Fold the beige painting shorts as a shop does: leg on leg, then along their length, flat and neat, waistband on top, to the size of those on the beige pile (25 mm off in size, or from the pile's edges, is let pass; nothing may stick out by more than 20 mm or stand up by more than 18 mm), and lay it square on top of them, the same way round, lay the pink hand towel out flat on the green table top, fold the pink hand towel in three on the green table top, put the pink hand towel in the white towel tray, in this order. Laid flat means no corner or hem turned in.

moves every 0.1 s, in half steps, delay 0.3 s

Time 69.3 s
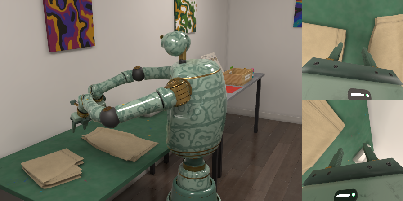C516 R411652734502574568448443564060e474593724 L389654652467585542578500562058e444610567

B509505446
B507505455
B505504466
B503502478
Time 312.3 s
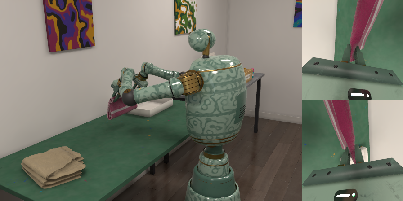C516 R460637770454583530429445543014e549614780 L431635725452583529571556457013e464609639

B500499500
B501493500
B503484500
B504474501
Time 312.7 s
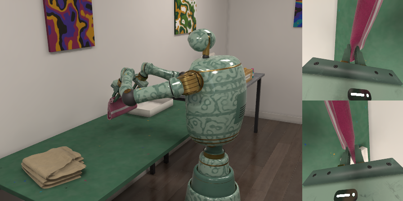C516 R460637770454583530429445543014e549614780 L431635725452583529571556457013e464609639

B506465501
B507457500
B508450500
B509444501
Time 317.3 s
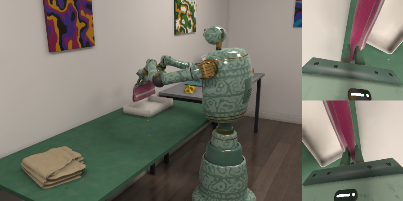C516 R495638875450581531431441542014e589614876 L465636829449581530569559458013e505608742

R484518534504500506500 L482518533505500504500
R483524527 L483524527505500504500
R484530524503500504500 L482530523502500505500
R486534520502500505500 L484534519503500504500
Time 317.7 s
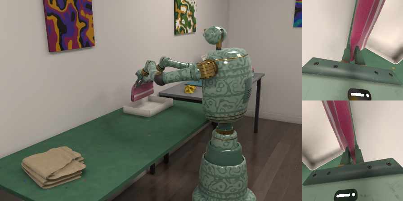C516 R491641885447578532433438540014e590615877 L462639839446578532567562459013e509607752

R486534515502500505500 L486534515503500504500
R488530512 L488532512503500504500
R489526508 L489528508
R491524505502500501500 L491524505501500503500
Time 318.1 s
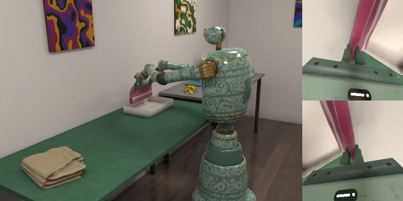C516 R488648890444576534435435539014e589616875 L458646845444576533565565461013e513608758

R494520504 L492520503
R497510501501500503500 L496510500
hold
hold
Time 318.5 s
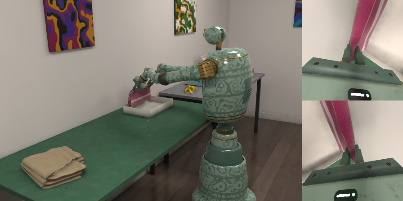C516 R485654893443575534436434539014e588618873 L455653847443575534564567461013e516610761

hold
hold
hold
hold
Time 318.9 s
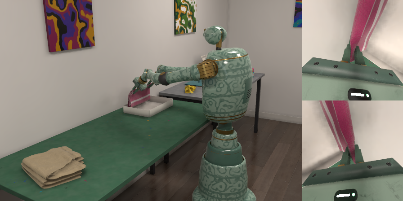C516 R484656893443574535436433538014e588619873 L455654847443574534563567461013e516610762

hold
hold
hold
hold
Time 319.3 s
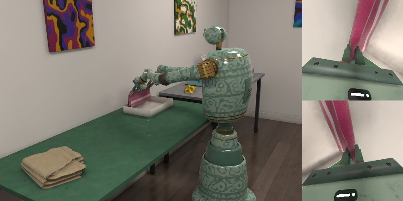C516 R484656893443574535436433538014e588619873 L455654847443574534564567461013e516610762

hold
R501504498 L500506500
R501510498 L500512500
R502514501 L503516499
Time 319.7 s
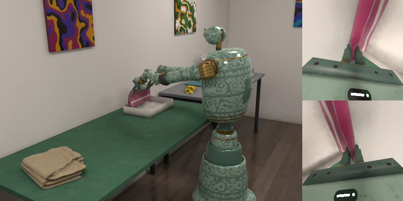C516 R484656893443574535436433538014e588618873 L455654847443574534564567461013e516610762

R502516501500502500500 L503514499502500501500
R503516499 L501514498
R504516497 L502516496
R506516496499500497500 L506516496499500497500
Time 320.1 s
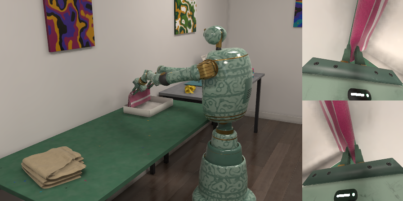C516 R484658893443574535436433538014e588619872 L455657847443574534564567461013e517611763

R509516495498500495500 L509516495498500495500
R515514492496500494500 L515516492496500494500
R522516486495500493500 L522516486495500493500
R527518484495500491500 L526516483495500491500
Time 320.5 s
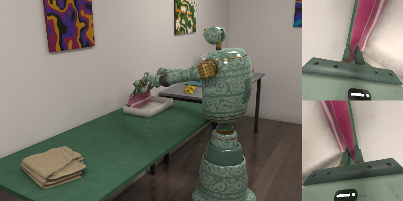C516 R485662893443575535436434539014e588621872 L455660847443575535564567461013e517613762

R527520484494500488500 L528520483494500490500
R526522483493500488500 L527524482492500489500
R526528483492500489500 L526528483493500488500
R525530485494500490500 L525530485493500488500
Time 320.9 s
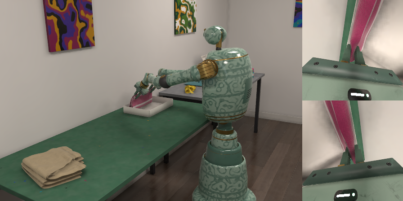C516 R489666890448579532433439541014e590623872 L459664845448579532567562459013e517615760

R524530487494500488500 L525530485493500488505
R525530485493500488500 L525530485493500488500
R525530485493500488500 L523530484493500488500
R524528487493500488500 L523528484493500488500
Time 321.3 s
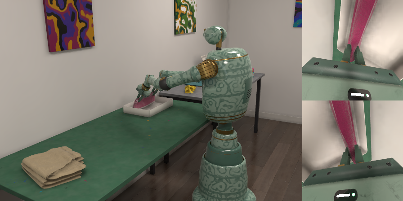C516 R495672887454584528428446544014e592625872 L465671841455585528572553456013e517618758

R522526486493500488500 L522524486493500488500
R519524487493500488500 L522524486493500488500
R519524487493500488500 L521524488492500489500
R519522489493500488500 L519520489494500490500
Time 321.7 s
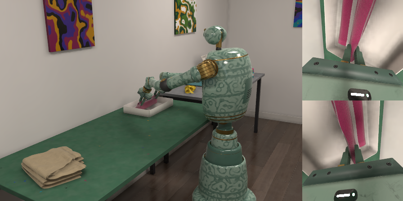C516 R500679883462590523424456547014e593627872 L470677838463590523577544453012e518621758

R516518490494500488500 L516516490494500488500
R513514491494500490505 L513516491494500490500
R512514493495500491500 L512514493494498490500
R512512494495500491500 L511510492495498493500
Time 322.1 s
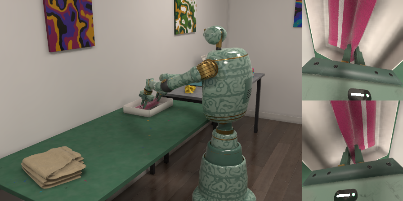C516 R504684881471594518420466549014e592628870 L474683836470594519580535451012e519622759

R510510494496500494500 L508508493496500494500
R507508495496500494500 L507508495496500494500
R509508495496500494500 L507506495496500494500
R508506497496500494500 L506506496496500494500
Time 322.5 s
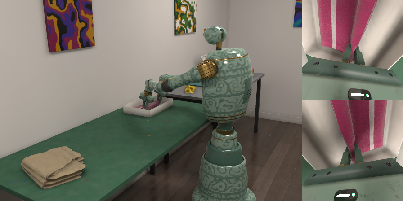C516 R507688879478596514418473551013e591628869 L477686834477596514582527450012e521622761

R506506496 L506506496
R503502499499500497500 L504504497499500497500
hold
L501498498498500499500
